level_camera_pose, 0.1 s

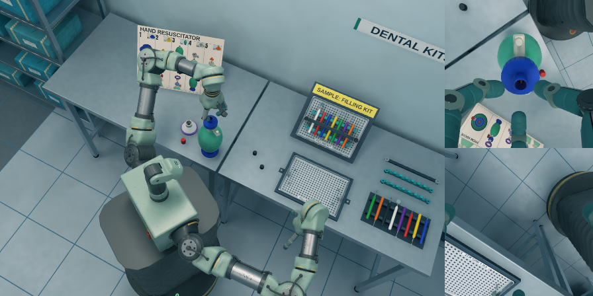R 356 1503 424, 0 100 0, -96 0 29, 142, tips 0 -82 147, 71 41 147, -71 41 147. L 4 1351 866, -1 100 0, -48 0 -87, 37, tips 0 27 146, 23 -13 146, -23 -13 146. Base. Camera 1673, 3 89 46, 100 -4 0
R589876356500600500404500529142t500500500i500500500m500500500 L501838466499600500452500413037t500500500i500500500m500500500 B500500500

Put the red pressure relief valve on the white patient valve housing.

L501838466499600500452500413000t500488494i483510491m517509491
